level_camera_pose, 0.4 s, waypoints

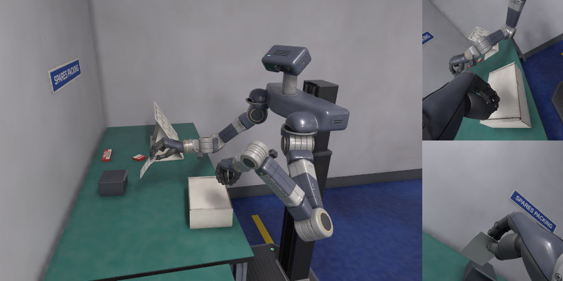R -243 525 1094, -79 58 -20, -56 -81 -15, 0, tips 15 43 123, 24 54 125, 6 53 125, -10 43 56, -22 42 51. L 78 533 907, -10 98 19, 44 21 -87, 0, tips 14 -43 123, 22 -52 126, 4 -51 125, -13 -51 121, -28 -53 109. Base. Camera 1552, 0 38 93, 100 -1 0
R439631523421558480444419485000t500500500i500500500m500500500r500500500l500500500 L519633477490598519544521413000t500500500i500500500m500500500r500500500l500500500 B500500500

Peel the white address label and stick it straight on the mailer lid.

R462629506425560471444420478001t500509497i499495498m499494496 Lt500497500i500502500m499501500
